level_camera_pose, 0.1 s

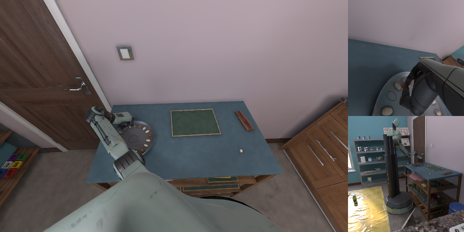R -319 735 531, 2 100 1, 76 -2 65, 0, tips 22 42 129, 25 69 131, 8 54 78, -14 51 69. Base. Camera 1602, 0 76 65, 100 0 0
R420684383502600501576498565000t500500500i500500500m500500500r500500500 B500500500

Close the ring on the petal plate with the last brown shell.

R415687382502600502574498567000t500504499i501496498
